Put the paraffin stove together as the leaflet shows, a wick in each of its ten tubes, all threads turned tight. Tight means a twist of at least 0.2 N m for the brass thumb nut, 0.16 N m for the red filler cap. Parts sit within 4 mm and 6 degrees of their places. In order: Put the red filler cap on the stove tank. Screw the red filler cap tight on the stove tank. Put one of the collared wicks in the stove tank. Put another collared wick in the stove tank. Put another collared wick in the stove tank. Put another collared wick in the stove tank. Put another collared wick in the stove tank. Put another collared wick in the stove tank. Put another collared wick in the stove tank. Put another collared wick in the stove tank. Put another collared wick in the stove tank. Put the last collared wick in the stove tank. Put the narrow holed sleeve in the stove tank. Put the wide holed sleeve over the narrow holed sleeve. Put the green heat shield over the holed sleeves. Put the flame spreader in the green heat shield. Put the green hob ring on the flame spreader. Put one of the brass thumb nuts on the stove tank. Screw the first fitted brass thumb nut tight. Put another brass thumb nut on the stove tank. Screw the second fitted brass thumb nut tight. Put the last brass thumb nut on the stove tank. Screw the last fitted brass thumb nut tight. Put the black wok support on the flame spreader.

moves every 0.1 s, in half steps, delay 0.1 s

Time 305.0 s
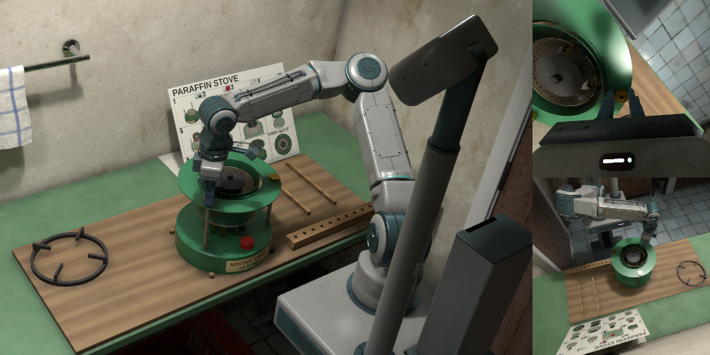C536 R498758578500600499485499401024e579684610

R500500502500616500500e500452462
R501500504500616498500
R501500504500616498500
R503500504502618498497e495452454
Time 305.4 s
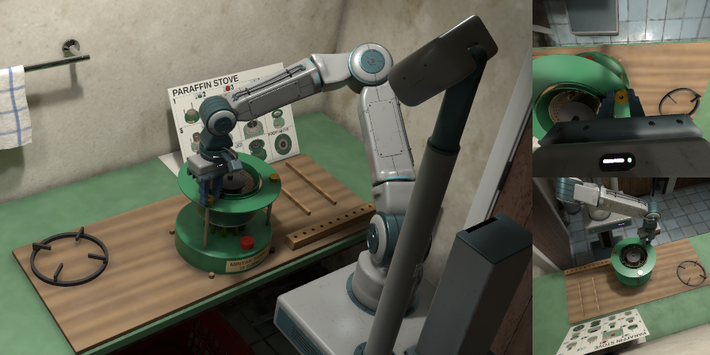C536 R498759578500600499417499444024e579674602

R503498506502618498500
R503498506500616498500
R503498506500616498500
R505498505502616498500
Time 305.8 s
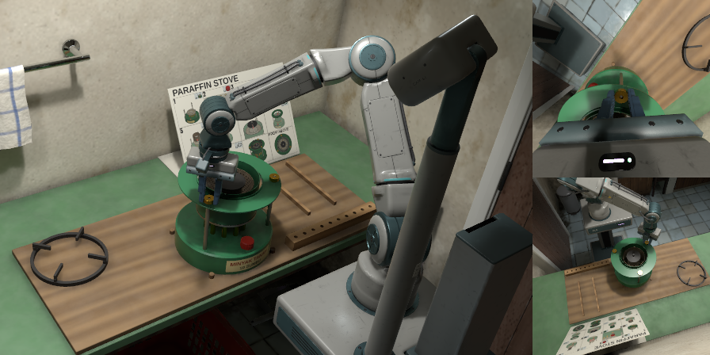C536 R498759578499600498403500525023e578665593

R505498505502616498500e490466449
R505498505502616498500
R505498505500616498500
R507498505500618498500
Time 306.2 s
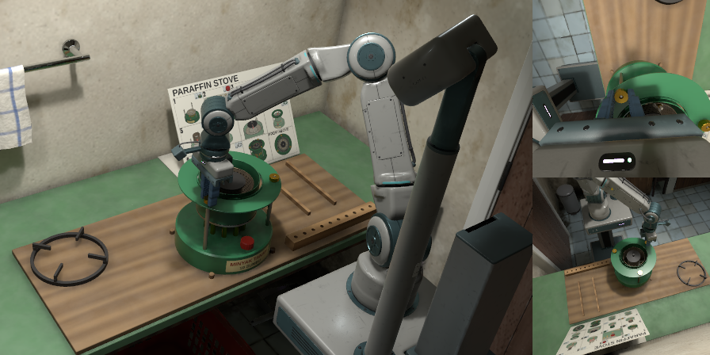C536 R497759578499600499453500588023e576658582

R507498505500618498500e490480457
R507498505500616498500
R507498503499616496500
R507498503499616496500
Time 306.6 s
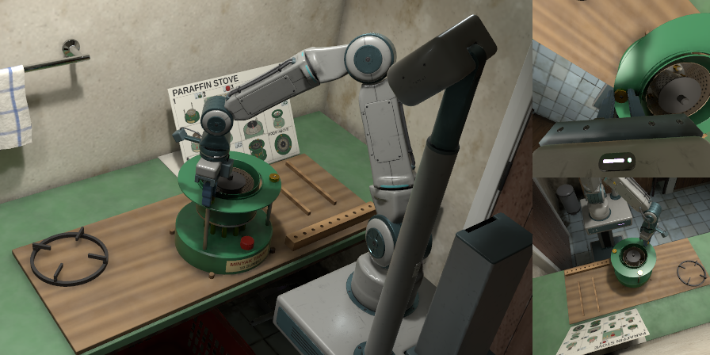C536 R497759578498600499534502594023e573654573

R507498503500616498500e491490469
R507498503500616498500
R507498503500616498500
R507498503500616498500
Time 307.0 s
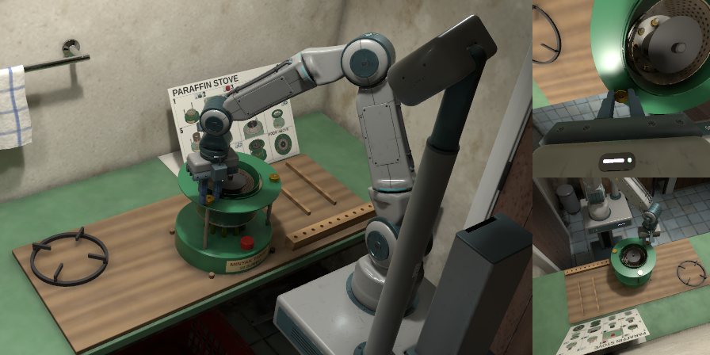C536 R498759578499600499593501537023e571651566

R505498503500616498500
R505498503500616498500
R505498503500616498500
R505498503500616498500e493496483
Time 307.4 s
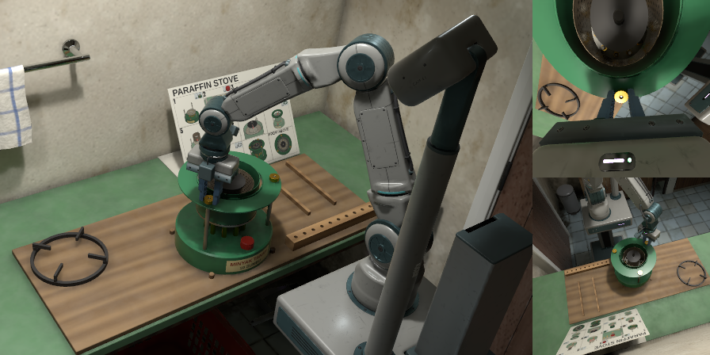C536 R498759578499600499590500456023e569650560

R505498503500618498500
R503498504500610498500
R503498504500570500500
hold
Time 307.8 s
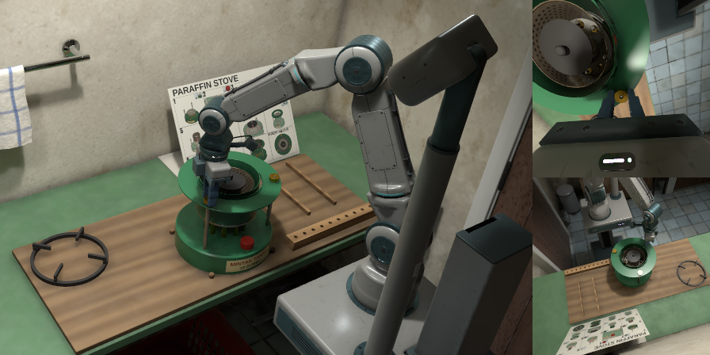C536 R498759578500600499532499405023e567649557

R503498504502504500500
hold
hold
R503498504500498498509
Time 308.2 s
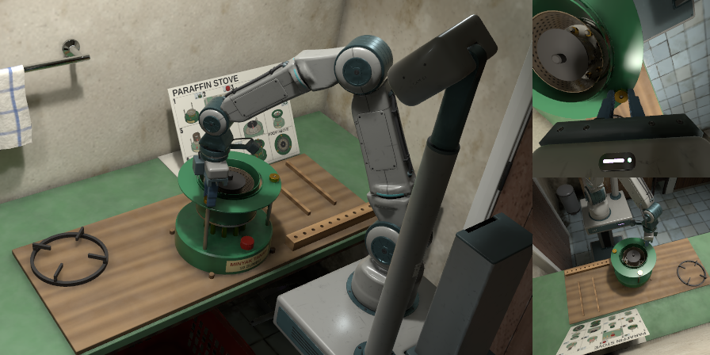C536 R498759578499600499527500404023e567649556

hold
hold
hold
R500500500500492500500
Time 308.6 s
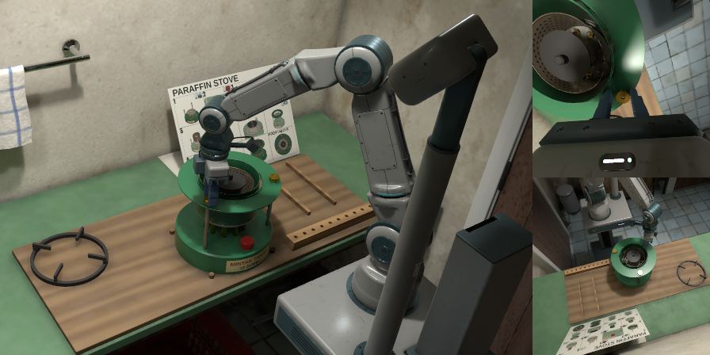C536 R498759579500600499527499404032e567649556

R500500500500454500500
R500500500500412500500
R500500500500388500500
R500500500500384502500e512504525
